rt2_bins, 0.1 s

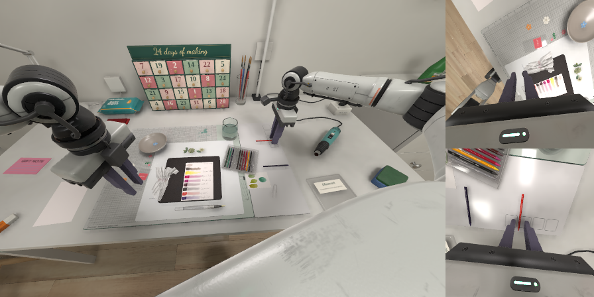R 485 -414 17, -1 0 -100, 94 -35 0, 24. L 404 118 118, 0 0 -100, 81 -59 0, 20. Base. Head -22 49. Camera 142 -30 479, 61 -25 -75, -38 -92 0

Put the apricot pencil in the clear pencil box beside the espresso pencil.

0 128 128 128 128 128 128 255 128 128 128 128 128 128 216 128 128 128 128 128
